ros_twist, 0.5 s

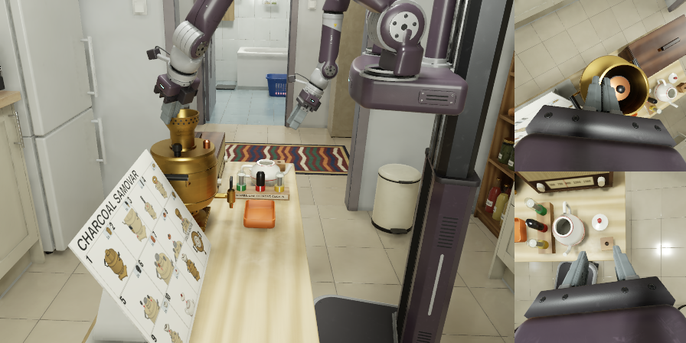R 343 -258 185, 47 17 -87, 35 -94 0, 46. L 583 248 320, 41 -26 -87, -45 -89 5, 7. Base. Camera 122 1208 608, 21 -90 -38, -97 -24 2

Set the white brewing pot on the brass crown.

right_twist: {linear: {x: 0.000, y: 0.000, z: 0.000}, angular: {x: 0.00, y: 0.00, z: 0.00}}
right_gripper: {position: 0.046}
left_twist: {linear: {x: -0.002, y: -0.002, z: 0.014}, angular: {x: 0.00, y: 0.00, z: 0.00}}
left_gripper: {position: 0.019}
cmd_vel: {linear: {x: 0.000, y: 0.000}, angular: {z: 0.000}}
